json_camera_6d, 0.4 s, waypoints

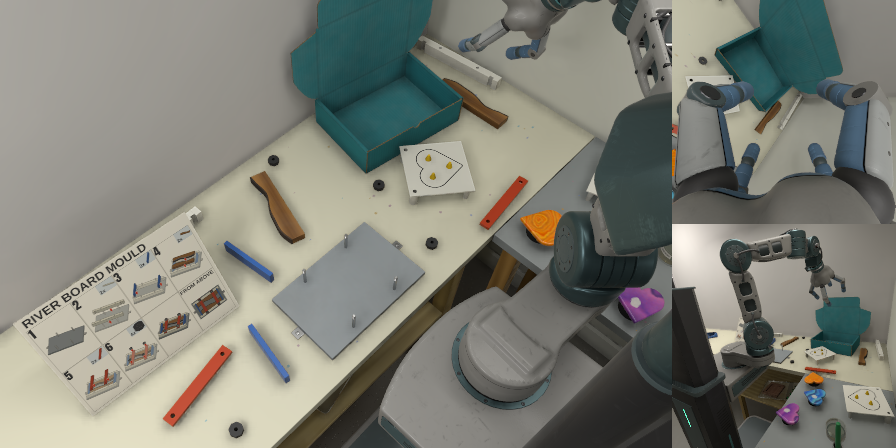R 265 -346 1026, -34 -6 94, 69 -70 20, 112, tips 0 -64 157, 67 0 157, 0 67 157, -67 0 157. Base. Camera 1049, -1 -56 -83
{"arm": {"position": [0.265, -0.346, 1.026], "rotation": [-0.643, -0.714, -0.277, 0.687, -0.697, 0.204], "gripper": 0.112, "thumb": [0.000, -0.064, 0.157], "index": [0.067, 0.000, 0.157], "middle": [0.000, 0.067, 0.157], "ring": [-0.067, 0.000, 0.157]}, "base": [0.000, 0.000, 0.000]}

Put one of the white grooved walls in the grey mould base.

{"arm": {"position": [0.271, -0.351, 1.060], "rotation": [-0.826, -0.506, -0.248, 0.520, -0.854, 0.015], "gripper": 0.076, "thumb": [0.000, -0.044, 0.157], "index": [0.048, 0.000, 0.158], "middle": [0.000, 0.048, 0.157], "ring": [-0.048, 0.000, 0.158]}, "base": [0.000, 0.000, -0.001]}
